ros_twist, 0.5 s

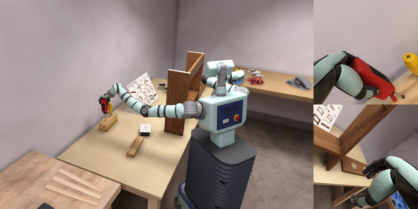R 429 -391 1017, 26 0 -97, 97 0 26, 50, tips 12 8 104, 18 70 105, 3 70 106. L 642 651 951, 10 10 -99, -71 -69 -14, 38, tips 13 -15 105, 17 -68 106, 3 -64 106. Base. Camera -889 1037 1787, 77 -43 -47, -47 -88 4

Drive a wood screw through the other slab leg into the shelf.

right_twist: {linear: {x: 0.000, y: 0.000, z: 0.000}, angular: {x: 0.00, y: 0.00, z: 0.00}}
right_gripper: {position: 0.050}
right_thumb: {thumb_x: 0.000, thumb_y: 0.000, thumb_z: 0.000}
right_index: {index_x: 0.000, index_y: 0.000, index_z: 0.000}
right_middle: {middle_x: 0.000, middle_y: 0.000, middle_z: 0.000}
left_twist: {linear: {x: -0.079, y: -0.063, z: 0.075}, angular: {x: 0.00, y: 0.00, z: 0.00}}
left_gripper: {position: 0.023}
left_thumb: {thumb_x: -0.004, thumb_y: -0.001, thumb_z: 0.000}
left_index: {index_x: 0.000, index_y: 0.000, index_z: 0.000}
left_middle: {middle_x: 0.001, middle_y: 0.003, middle_z: -0.001}
cmd_vel: {linear: {x: 0.000, y: 0.000}, angular: {z: 0.000}}
